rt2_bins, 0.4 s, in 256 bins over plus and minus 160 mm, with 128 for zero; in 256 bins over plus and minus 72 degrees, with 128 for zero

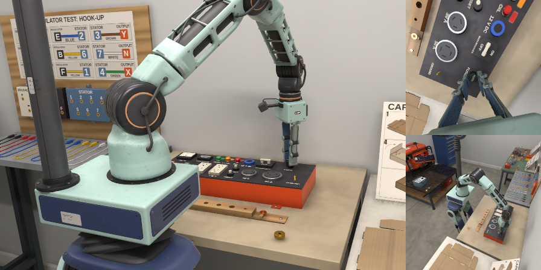R 548 -192 97, 0 0 -100, 75 66 0, 23. Base. Camera -700 -516 560, 86 43 -28, 43 -90 -6

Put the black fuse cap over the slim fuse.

0 128 128 127 128 128 111 223 128 128 128
